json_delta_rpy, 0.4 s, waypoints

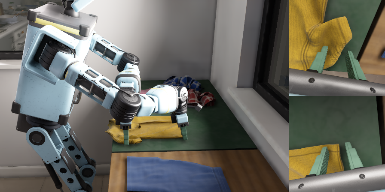R 564 -174 820, 20 0 -98, 0 -100 0, 36. L 299 -212 821, 0 -14 -99, 2 -99 14, 40. Base. Camera 333 -1433 1533, 3 92 -38, 100 -4 0

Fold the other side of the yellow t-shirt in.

{"right": {"position": {"x": 0.3, "y": -0.1, "z": -4.7}, "rotation": {"roll": 0.7, "pitch": -0.2, "yaw": 0.0}}, "left": {"position": {"x": 0.0, "y": 0.0, "z": -6.1}, "rotation": {"roll": 0.0, "pitch": -0.1, "yaw": -0.1}}, "base": {"forward": -0.3, "left": 0.2, "turn_left": 0.0}}
